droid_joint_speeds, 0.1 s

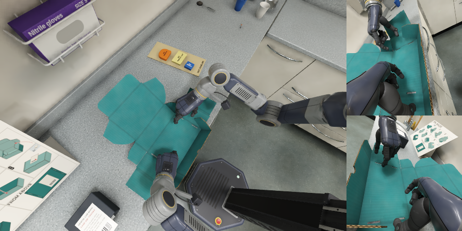R joints 23 27 -34 91 48 -86 -40, 480 -65 71, -5 10 -99, 47 88 7, 44, tips 15 7 120, 15 87 121, 6 43 74, -10 40 66, -21 39 59. L joints 52 15 -52 101 48 -89 -57, 422 127 37, 3 -5 -100, -39 92 -6, 44, tips 15 -6 123, 15 -86 123, 6 -44 74, -10 -41 66, -22 -39 59. Torso joints 669. Base. Camera 410 200 694, 18 -37 -91, -83 -55 6

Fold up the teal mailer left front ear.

[-0.37, -0.27, -0.17, -0.05, -0.74, 0.48, 0.81, 0.50, 0.000, 0.000, 0.000, 0.000, 0.000, 0.000, 0.000, 0.000, 0.000, 0.000, 0.000, 0.000, 0.000, 0.000, 0.000, 0.52, -0.23, 0.28, 0.06, 0.14, -0.39, -0.53, 0.68, -0.011, 0.197, -0.016, -0.020, -0.164, -0.056, 0.000, 0.000, 0.030, 0.000, 0.010, 0.020, 0.000, 0.000, 0.020, 0.000, 0.000, 0.000, 0.00]
